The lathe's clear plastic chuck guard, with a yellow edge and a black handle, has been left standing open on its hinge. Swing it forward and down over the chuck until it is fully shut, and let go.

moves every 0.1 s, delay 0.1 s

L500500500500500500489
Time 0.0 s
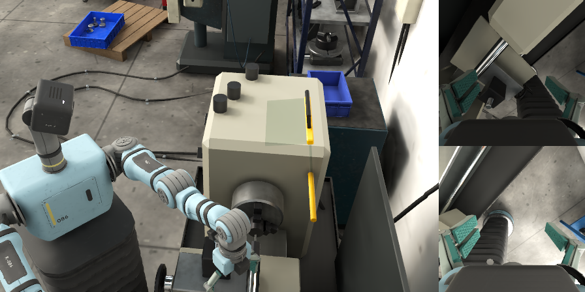C542 R424790331500600500422500437120e388751376 L506750399500600500422500437120e470711443

L504497500500501498500
L510491500499502494480e499503500
L517484501499503489500
L523478502499504484484
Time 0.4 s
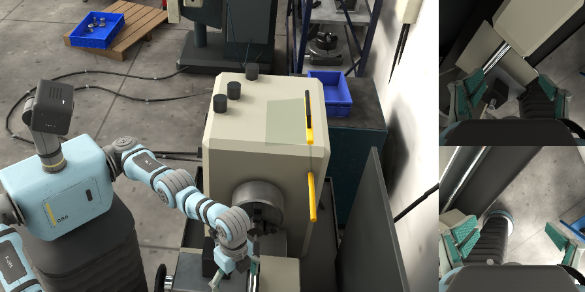C542 R424790331500600500422500437120e388751376 L509748399506600499421504438098e470711443

L525473504500505482500
L525469507501505481484
L523465510503505481500
L521462514504505482485
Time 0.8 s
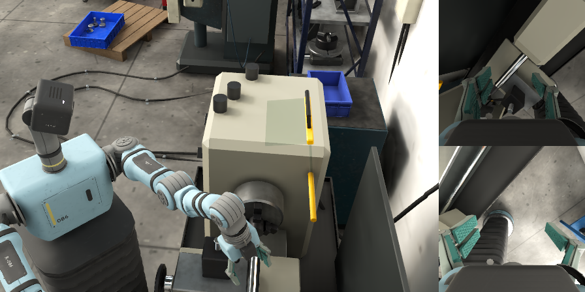C542 R424790331500600500422500437120e388751376 L519736401529596498421523444075e470712442

L519457518505504482500
L517454521507504482485
L515451524508504483500
L512450526509503484485
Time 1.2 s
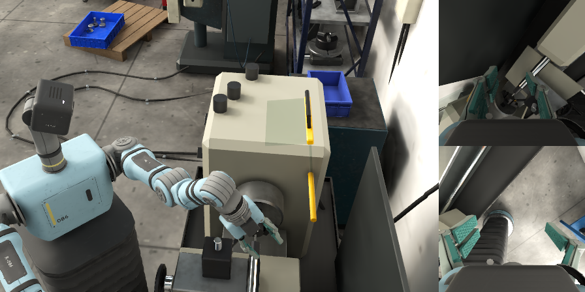C542 R424790331500600500422500437120e388751376 L526719409552586502425546452052e469710443

L509451528509502485500
L506452529510502486500
L505453531510501487500
L504453533510501488500
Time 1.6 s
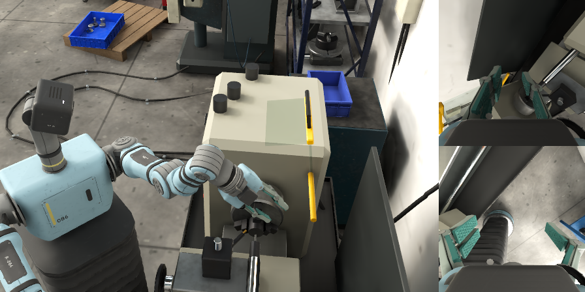C542 R424790331500600500422500437120e388751376 L530699420567573510434565462040e467704444

L503455534511501488500
L503456536511500488500
L503458538511499489500
L504460541512499490500
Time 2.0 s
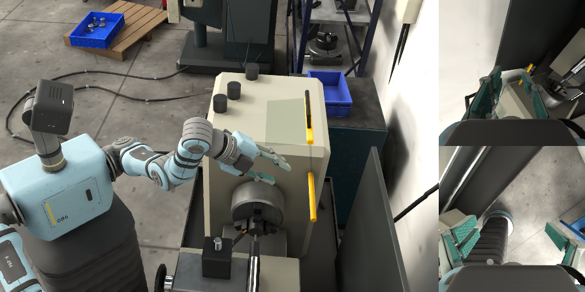C542 R424790331500600500422500437120e388751376 L531681434578560518445579473040e467699447

L505463545513499490500
L507468549513498491500
L510476550513496492500
L513483552513495493500
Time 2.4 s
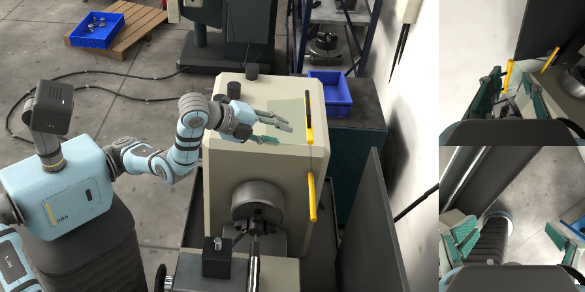C542 R424790331500600500422500437120e388751376 L533667452584546527456589487040e469696450

L513489549513495494500
L512494545512495496500
L509498534509495497500
L506499524506496498500
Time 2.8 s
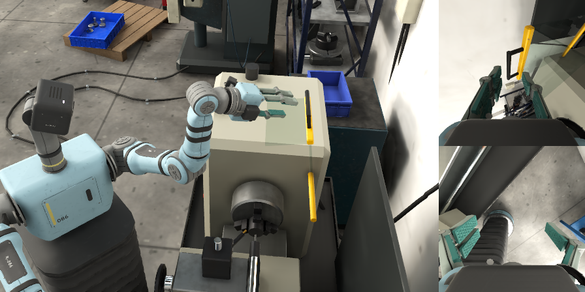C542 R424790331500600500422500437120e388751376 L538663472585535539462593500040e476701455

L503499514504497498500
hold
L499500501501499500500
hold
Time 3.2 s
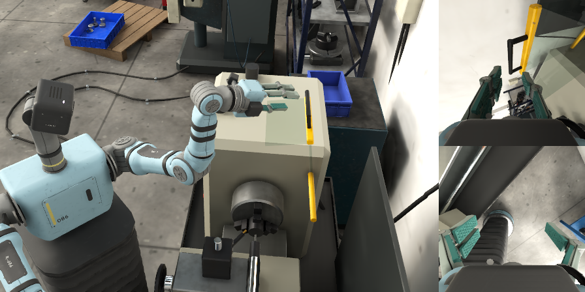C542 R424790331500600500422500437120e388751376 L539663476585532543464593503040e479703456

hold
L510503503
L527509507500501499496
L537513509
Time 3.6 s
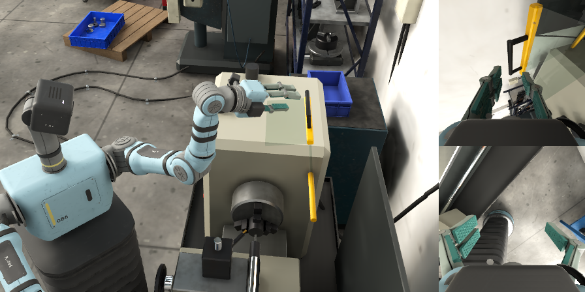C542 R424790331500600500422500437120e388751376 L542663477585532543464593503040e479703457

L537513509500501499500
L528510506
L517506503500501498500
L507503501
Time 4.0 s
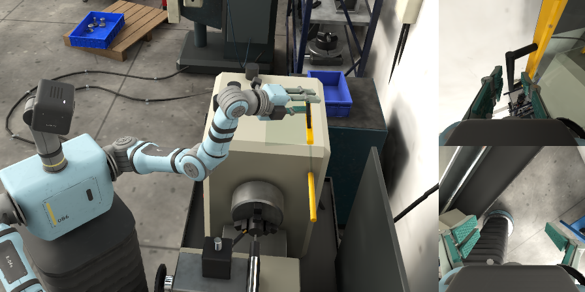C542 R424790331500600500422500437120e388751376 L555668480585531543464593503036e484706463

L501500500
hold
L500500500500500500472
hold
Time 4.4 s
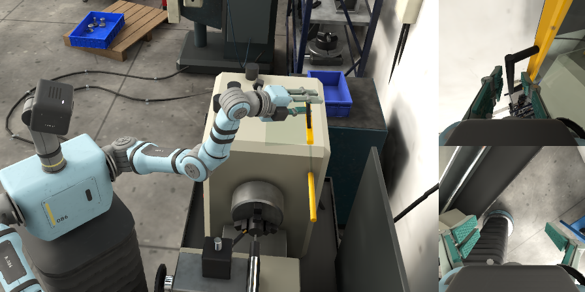C542 R424790331500600500422500437120e388751376 L556669480586530542466594503036e485707463

hold
hold
hold
hold
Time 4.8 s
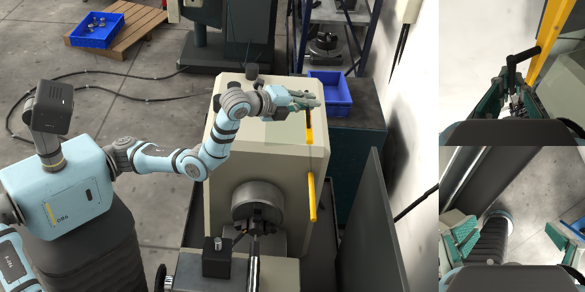C542 R424790331500600500422500437120e388751376 L556668481586529542466594504011e485707463

L500501500500500501496
hold
hold
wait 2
L490503501500498501500
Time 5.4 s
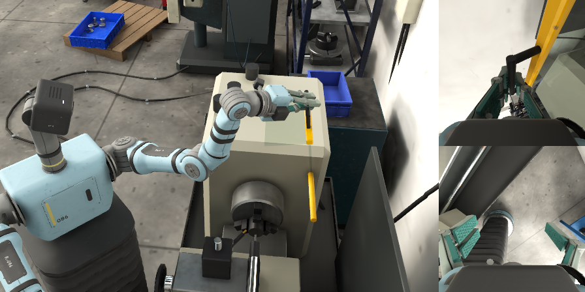C542 R424790331500600500422500437120e388751376 L556668481586530542466594504011e485707463

L478506503501497502500
L465510504501495502500
L457513505502494503500
L450518506502493503500
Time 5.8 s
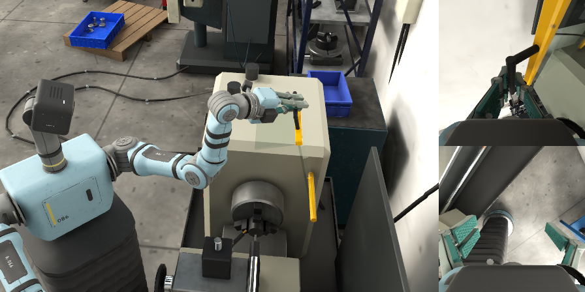C542 R424790331500600500422500437120e388751376 L547671482584529546465594505011e485711460

L447522507502492503500
L448526507502492503500
L450529506502492504500
L451533506502493504504
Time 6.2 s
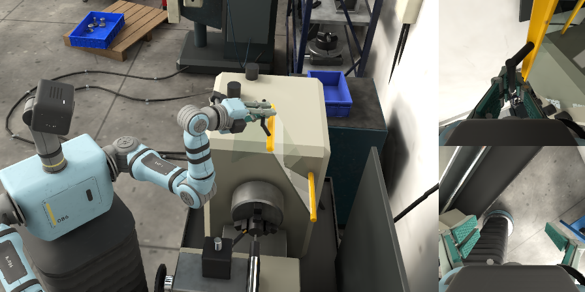C542 R424790331500600500422500437120e388751376 L526680484580528553464593505011e482722452

L455535506502494506506
L457538506502494508504
L460541506502494509500
L462545506502495511500
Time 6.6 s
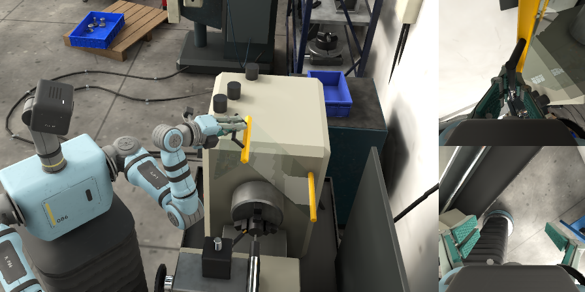C542 R424790331500600500422500437120e388751376 L507694486575530559459591506011e475734443

L465547505502495513500
L468549505503495515500
L472550504504495516500
L474554504504495517500
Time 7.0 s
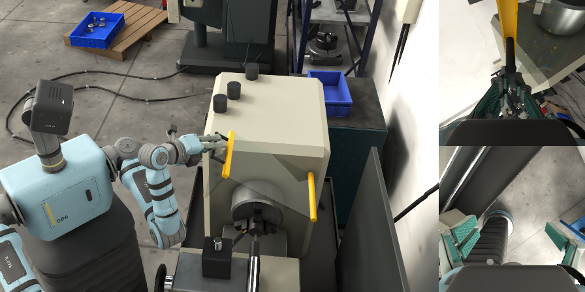C542 R424790331500600500422500437120e388751376 L494714487566538564445583507011e462748436

L478554504505494517500
L481556503506493517505
L484555503506494515504
L488551503505495513500
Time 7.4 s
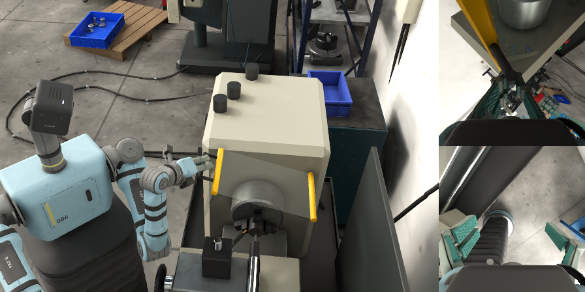C542 R424790331500600500422500437120e388751376 L485736488552545573428569509011e450767438

L492544502504496510500
L495536502503497508500
L496529501502497506500
L498520501
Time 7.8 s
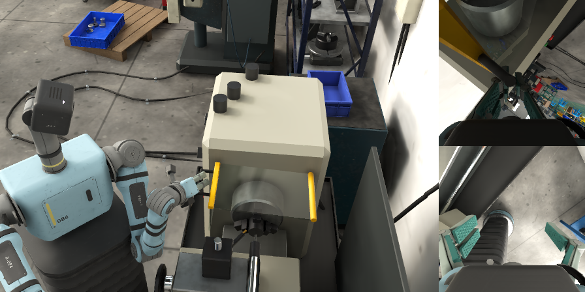C542 R424790331500600500422500437120e388751376 L483753489543545579420559510011e442784448

L498514501500499502500
L498506501
L498505501
L500500501500500500500
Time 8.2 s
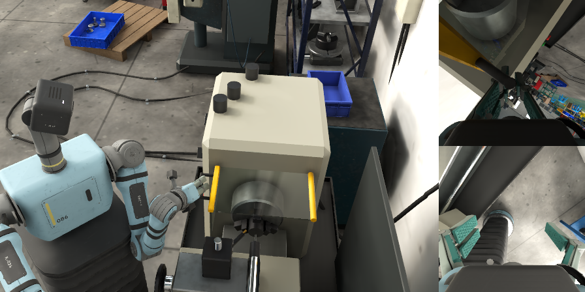C542 R424790331500600500422500437120e388751376 L483757489541544580419557510011e440788452

hold
hold
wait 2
L500500501500500500524
hold
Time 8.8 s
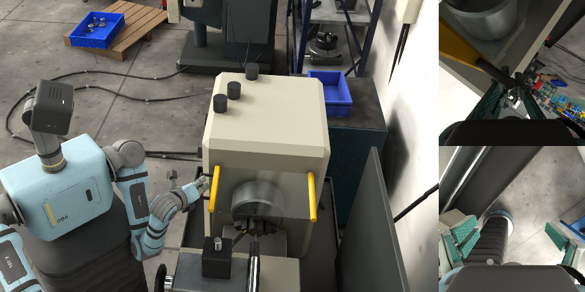C542 R424790331500600500422500437120e388751376 L483757489541544580419557510011e440788452

hold
hold
hold
hold
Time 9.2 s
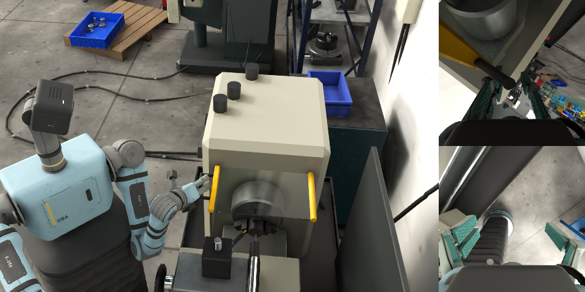C542 R424790331500600500422500437120e388751376 L483757489541544580418557510035e440788452

L499497500500500500505
L494490500499498501500
L488479500498496503500
L483465499498495504500
